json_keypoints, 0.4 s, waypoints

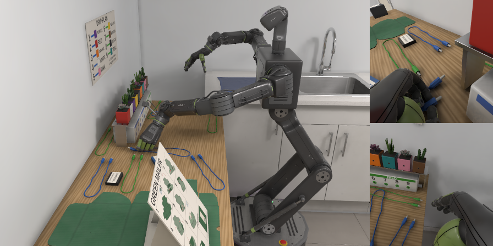R 429 -300 199, 12 41 -90, 96 -27 0, 96, tips 15 -12 123, 21 106 124, 4 106 125, -13 107 122, -28 104 102. L 661 315 -5, 41 -11 -91, -28 -96 -1, 2, tips 18 -34 105, 18 -59 107, 6 -43 73, -10 -40 65, -22 -39 58. Base. Camera 376 1712 764, 5 -91 -41, -100 -6 -1
{"right": {"points": [415.3, -349.0, 307.1, 373.3, -284.2, 198.5, 485.0, -315.4, 198.6], "thumb": [14.9, -12.1, 123.0], "index": [21.1, 105.7, 124.2], "middle": [3.9, 106.3, 125.3], "ring": [-12.5, 106.7, 121.6], "little": [-28.1, 104.4, 102.2]}, "left": {"points": [611.9, 328.5, 104.2, 657.9, 304.7, -4.6, 664.0, 325.8, -4.5], "thumb": [17.7, -34.0, 105.1], "index": [18.4, -58.6, 106.9], "middle": [6.3, -43.3, 73.2], "ring": [-10.0, -40.3, 64.8], "little": [-21.6, -39.2, 58.4]}, "base": [0.0, 0.0, 0.000]}

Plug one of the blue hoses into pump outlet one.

{"right": {"points": [416.6, -348.5, 306.8, 374.5, -283.8, 198.2, 486.2, -315.0, 198.2], "thumb": [14.9, -12.0, 123.1], "index": [21.1, 105.6, 124.2]}, "left": {"points": [611.5, 328.3, 109.2, 656.9, 304.3, 0.3, 662.5, 323.5, 0.3], "thumb": [18.4, -42.6, 101.6], "index": [20.2, -49.8, 102.5], "middle": [6.3, -43.4, 69.1], "ring": [-10.0, -40.2, 60.7], "little": [-20.7, -39.9, 54.5]}, "base": [0.1, -0.2, 0.000]}
